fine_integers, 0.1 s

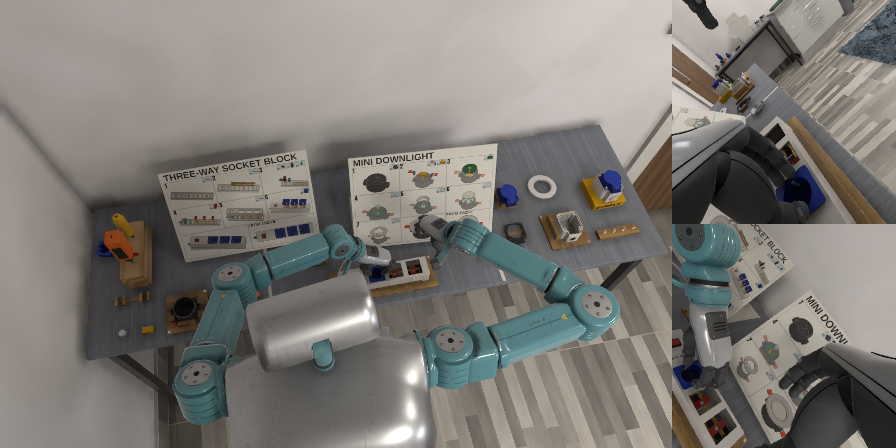R 410 -297 234, 0 0 -100, 94 34 0, 67, tips 15 6 124, 21 88 125, 4 88 125. L 426 -166 74, 0 0 -100, -4 100 0, 28, tips 15 -25 124, 21 -68 126, 4 -69 125. Base. Camera -215 -29 1498, 50 -3 -87, -13 -99 -4
41047,-29688,23404,18007,25724,45,6682,1480,589,12413,2123,8755,12524,374,8786,12467,42567,-16557,7407,-679,31362,-63,2803,1520,-2518,12393,2092,-6789,12567,391,-6853,12510,0,0,0

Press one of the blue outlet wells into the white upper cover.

41076,-29707,23369,18009,25729,43,6688,1475,622,12413,2125,8802,12523,377,8798,12470,42554,-16451,6404,-672,31368,10,2796,1536,-2586,12410,2102,-6855,12491,380,-6805,12516,-2,0,0
